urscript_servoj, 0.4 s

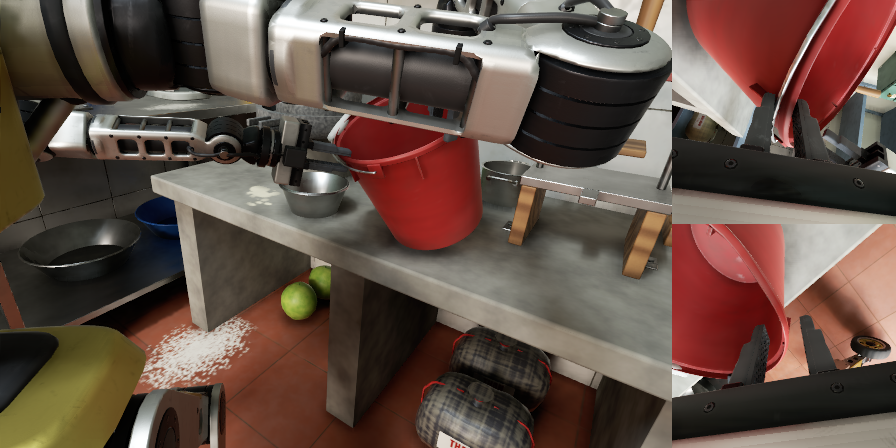R joints 104 124 -79 122 89 -95 -109, 227 -534 287, 30 -12 -95, -93 -28 -25, 32. L joints 60 -22 -91 65 -139 9 -72, 333 -395 207, 9 -98 -19, -1 -19 98, 19. Torso joints 271. Camera -351 -269 395, 90 -16 -42, -16 -99 3
servoj([1.8077, 2.1715, -1.3842, 2.1273, 1.5505, -1.6589, -1.9003]) # right
rq_move(181) # right
servoj([1.0461, -0.3764, -1.5866, 1.1355, -2.4211, 0.1583, -1.2570]) # left
rq_move(211) # left
set_torso([0.271])

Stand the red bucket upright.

servoj([1.7877, 2.1787, -1.4759, 2.1271, 1.5029, -1.5599, -1.9020]) # right
rq_move(195) # right
servoj([1.0464, -0.3787, -1.5887, 1.1308, -2.4205, 0.1538, -1.2579]) # left
rq_move(215) # left
